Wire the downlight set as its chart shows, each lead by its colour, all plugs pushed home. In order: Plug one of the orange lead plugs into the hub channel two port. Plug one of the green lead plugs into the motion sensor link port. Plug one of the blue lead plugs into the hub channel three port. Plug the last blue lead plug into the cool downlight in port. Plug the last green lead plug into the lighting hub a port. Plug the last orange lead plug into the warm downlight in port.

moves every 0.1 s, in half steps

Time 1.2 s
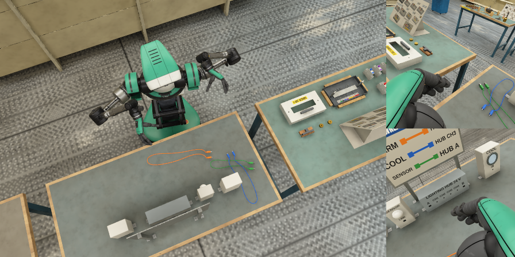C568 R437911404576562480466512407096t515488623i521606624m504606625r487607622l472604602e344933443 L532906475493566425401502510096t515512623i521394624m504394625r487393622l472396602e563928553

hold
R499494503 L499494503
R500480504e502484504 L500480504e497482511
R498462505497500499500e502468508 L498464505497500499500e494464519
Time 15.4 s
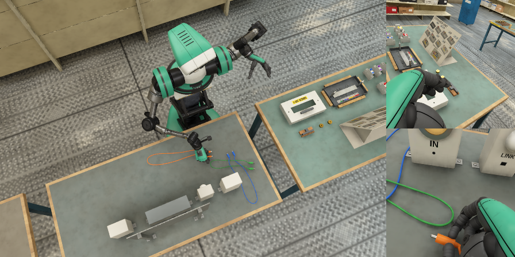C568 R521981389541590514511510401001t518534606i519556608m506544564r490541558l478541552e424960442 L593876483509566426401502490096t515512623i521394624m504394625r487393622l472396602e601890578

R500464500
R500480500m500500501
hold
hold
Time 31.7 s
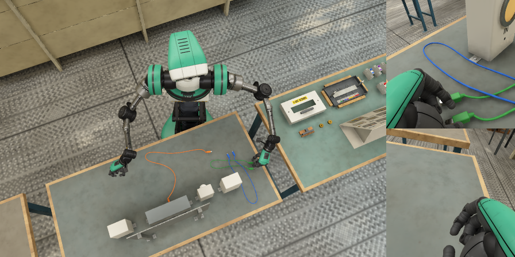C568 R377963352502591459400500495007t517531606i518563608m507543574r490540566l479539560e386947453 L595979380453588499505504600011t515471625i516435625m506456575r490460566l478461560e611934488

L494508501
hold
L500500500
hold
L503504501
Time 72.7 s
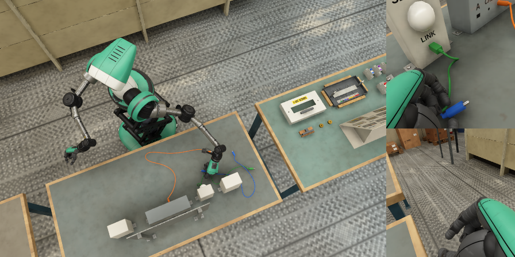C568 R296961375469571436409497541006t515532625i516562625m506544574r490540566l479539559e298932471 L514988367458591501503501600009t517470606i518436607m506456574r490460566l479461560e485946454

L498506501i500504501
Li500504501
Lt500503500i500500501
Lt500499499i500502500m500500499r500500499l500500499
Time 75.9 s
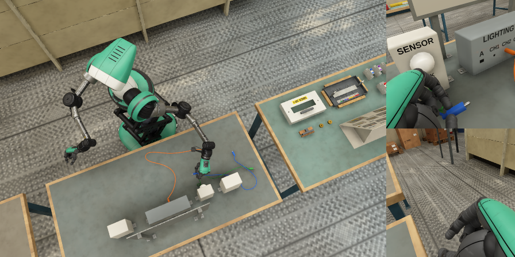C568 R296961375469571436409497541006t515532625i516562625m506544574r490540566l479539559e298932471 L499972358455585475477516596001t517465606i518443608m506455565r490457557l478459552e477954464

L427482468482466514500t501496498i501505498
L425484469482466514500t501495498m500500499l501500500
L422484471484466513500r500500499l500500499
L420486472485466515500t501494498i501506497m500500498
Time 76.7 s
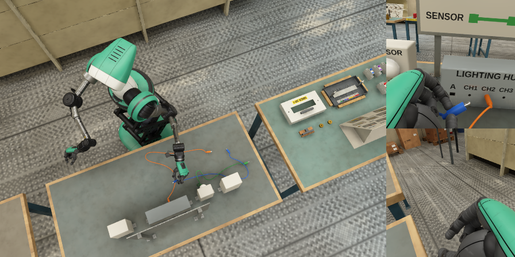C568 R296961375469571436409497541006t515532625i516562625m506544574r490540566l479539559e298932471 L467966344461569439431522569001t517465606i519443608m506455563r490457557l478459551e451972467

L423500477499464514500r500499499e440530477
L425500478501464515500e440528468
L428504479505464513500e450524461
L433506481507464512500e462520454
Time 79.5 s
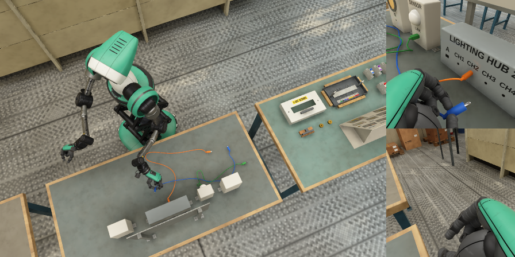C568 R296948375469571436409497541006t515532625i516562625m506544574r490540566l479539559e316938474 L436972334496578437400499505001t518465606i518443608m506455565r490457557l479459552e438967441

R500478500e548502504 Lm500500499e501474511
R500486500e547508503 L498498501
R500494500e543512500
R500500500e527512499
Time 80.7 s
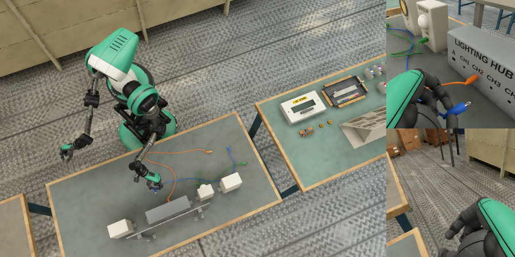C568 R296945375469570436409497541006t515532625i516562625m506544574r490540566l479539559e326940475 L437969332505584446400502493001t518465606i519443608m506455564r490457557l479459552e436962434

L505506488520476496500
L506518490521476498500
L509532491521476498500
L509538491520478499500
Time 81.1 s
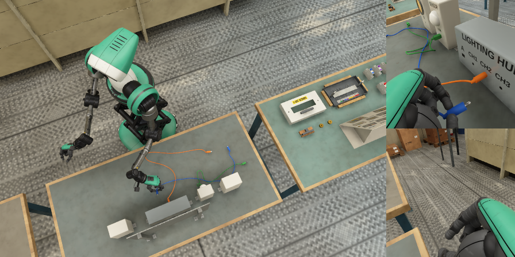C568 R296945375469570436409497541006t515532625i516562625m506544574r490540566l479539559e326940475 L439975331515591461403506477001t518465606i519443608m506455563r490457556l478459551e430960423

L503528494513486500500e475492479
Lt501494498i501506497e486498494
hold
hold
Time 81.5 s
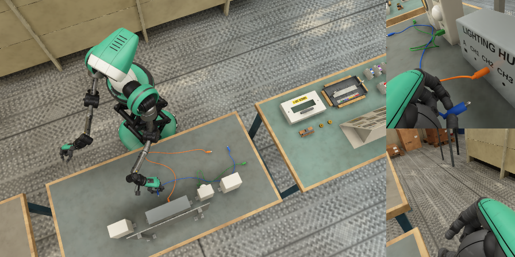C568 R296945375469570436409497541006t515532625i516562625m506544574r490540566l479539559e326940475 L439977331516592465404507474000t518465607i519443608m506455563r490457556l478459551e427959420

hold
hold
L502500499
hold
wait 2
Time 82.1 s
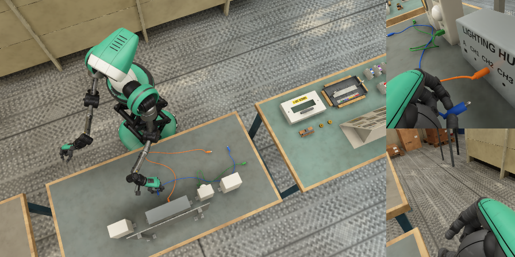C568 R296945375469570436409497541006t515532625i516562625m506544574r490540566l479539559e326940475 L439977330516592465404507474000t518465607i519443608m506455563r490457556l478459551e427959420

L510504484
L521508466497502499500
L525510457
L524508460t501494497
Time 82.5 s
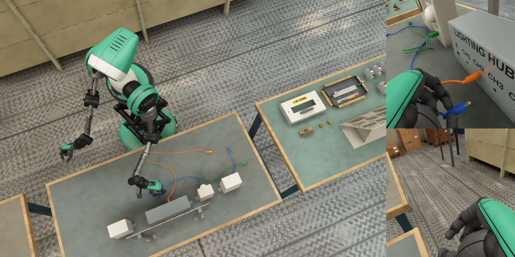C568 R296945375469570436409497541006t515532625i516562625m506544574r490540566l479539559e326940475 L442979325516592464404507474000t518465607i519443608m506455563r490457556l478459551e427957417

L514504475t501493496i501507496
Lt501492496i501508495
L500498500
Lt501495498i501506497
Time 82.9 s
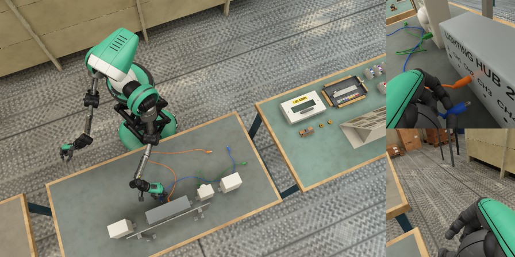C568 R296945375469570436409497541006t515532625i516562625m506544574r490540566l479539559e326940475 L444979322516592464404507474000t518465606i519443608m506455563r490457556l478459551e427956415

L501500497t501497498i501504498
L507502483m500500501r500501501l500500501
L511502469503500501500i500504498
L509500475m500500502
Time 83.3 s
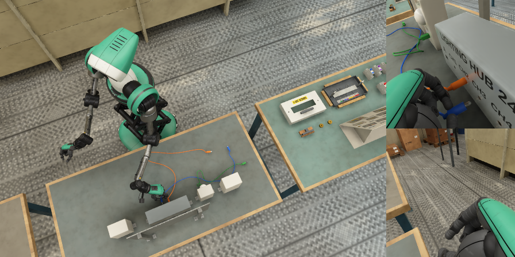C568 R296945375469570436409497541006t515532625i516562625m506544574r490540566l479539559e326940475 L445980319516592465404507475001t519465606i519443608m506455564r490458557l478459552e427955412

hold
hold
hold
hold
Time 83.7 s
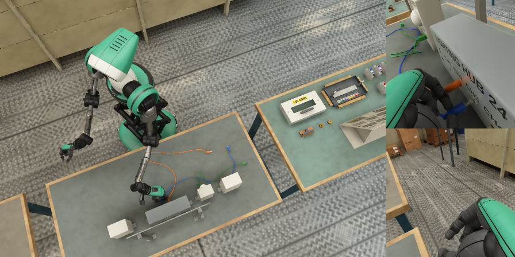C568 R296945375469570436409497541006t515532625i516562625m506544574r490540566l479539559e326940475 L446980317516592465404507475001t519465606i518443608m506455565r490458557l478459552e427954410

L501500497
L503500494503500501500
L504498491
L504498491
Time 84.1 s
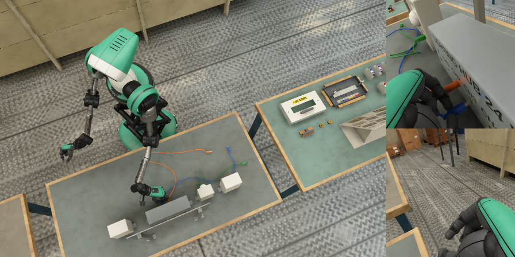C568 R296945375469570436409497541006t515532625i516562625m506544574r490540566l479539559e326940475 L446980316515593466403507475001t519465606i518443608m506455565r490458557l478459552e427953409

L503498492
L503498494
L502498495t500495498i501505497
L502500495m500500499
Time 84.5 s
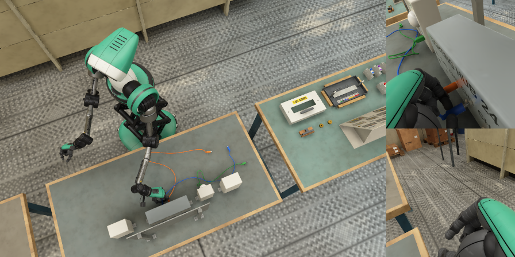C568 R296945375469570436409497541006t515532625i516562625m506544574r490540566l479539559e326940475 L446980315515593466403507475001t518465606i518443608m506455565r490458557l478459552e427953408

Lt500494498i501506497r500499499l501500499
Lt501493497i501507496m500500498
Lt501494497i501506496
Lt502491496i502509495
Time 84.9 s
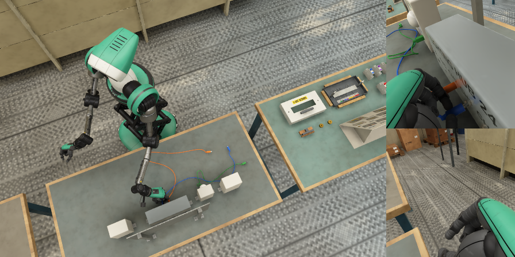C568 R296945375469570436409497541006t515532625i516562625m506544574r490540566l479539559e326940475 L447980315515593466404507475001t517465606i518443608m506455563r490457556l478459551e427953408

L500498496t502485492i503514491m500500501r500501501l500500501
L501498493t503479487i504519486
L502498490i504520486r500500499
L502498487m500500499r500499499l500500499
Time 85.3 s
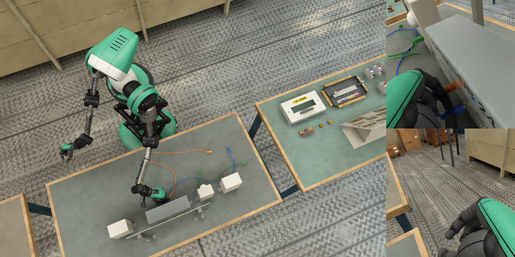C568 R296945375469570436409497541006t515532625i516562625m506544574r490540566l479539559e326940475 L447980315515593466404507474000t517464606i519443608m506455564r490458557l478459552e427952408

L503496485i504520485
L504496482t505480487
L503494480
L505494479
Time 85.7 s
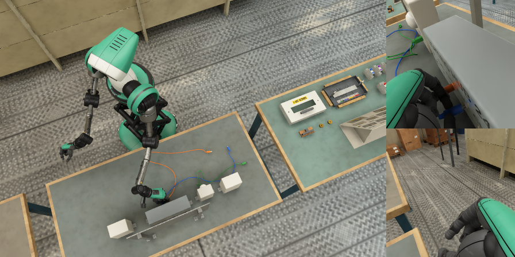C568 R296945375469570436409497541006t515532625i516562625m506544574r490540566l479539559e326940475 L447980314515593467404507474000t515463606i519443608m506455563r490457556l478459551e427952406

hold
hold
hold
L501502484
L498508483
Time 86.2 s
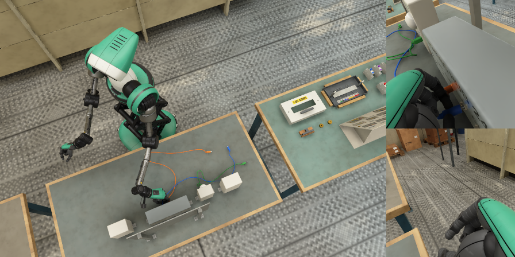C568 R296945375469570436409497541006t515532625i516562625m506544574r490540566l479539559e326940475 L447980313515593466404507474000t514463606i519442609m507455563r490457556l478459551e427951406

L496504480
L494498480
L499490480
L504486482
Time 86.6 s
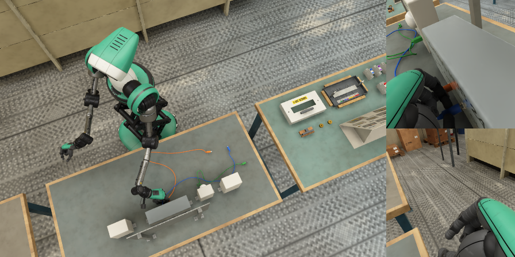C568 R296945375469570436409497541006t515532625i516562625m506544574r490540566l479539559e326940475 L447980313515593467404507474000t514463605i518442609m506455563r490457556l478459551e426951406

L507492483
L510498484
L506500481
L501502481
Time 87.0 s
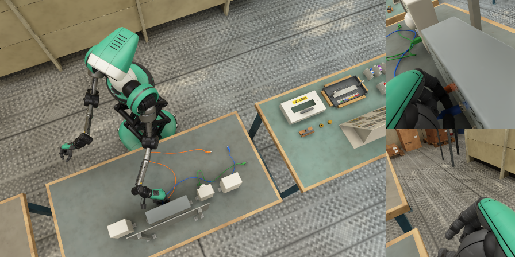C568 R295945376469570436409497541006t515532625i516562625m506544574r490540566l479539559e326940475 L447979313515593467404507474000t514463605i518442609m507455563r490457556l478459551e427951405

L500502479
hold
hold
hold
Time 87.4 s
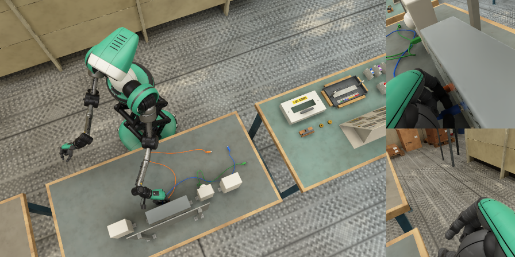C568 R296945375469570436409497541006t515532625i516562625m506544574r490540566l479539559e326940475 L447980312515593466404507474000t514463605i518442609m506455563r490457556l478459551e427951405

L501500493
L500500500t504485491i503517489
Lt501495497i501506497
Lt499500500i499500500
